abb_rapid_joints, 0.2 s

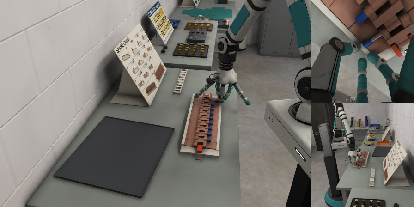R joints 71 26 121 0 33 42, 205 -419 33, 0 0 -100, -39 -92 0, 21, tips 0 -18 146, 113 -37 129, 11 15 147, -11 15 146, -111 -36 131. Torso joints 712. Base. Camera 632 745 703, -9 -86 -50, -99 11 -2
MoveAbsJ [71.0,25.5,121.1,0.4,33.2,41.7], vmax, fine, tool0;
g_MoveTo 20.7;
Set_thumb [0.0,-18.3,146.2];
Set_index [112.7,-36.6,129.3];
Set_middle [10.7,14.9,146.8];
Set_ring [-10.7,15.0,146.4];
Set_little [-111.1,-36.4,130.8];
Set_torso [712.0];
Set_base [0.0,0.0,0.0];

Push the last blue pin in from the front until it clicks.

MoveAbsJ [71.0,26.3,119.7,0.3,33.9,37.7], vmax, fine, tool0;
g_MoveTo 20.8;
Set_thumb [0.0,-19.0,146.7];
Set_index [112.2,-36.6,129.6];
Set_middle [10.5,14.9,146.6];
Set_ring [-10.9,15.3,146.6];
Set_little [-113.6,-37.1,128.2];
